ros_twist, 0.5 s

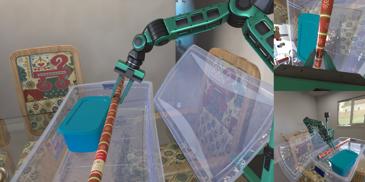R 668 586 182, 1 50 -87, -19 -85 -49, 35. Camera -355 660 655, 91 -15 -40, -19 -98 -6

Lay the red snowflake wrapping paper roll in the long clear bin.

twist: {linear: {x: -0.023, y: -0.012, z: -0.019}, angular: {x: -0.07, y: 0.03, z: 0.01}}
gripper: {position: 0.026}
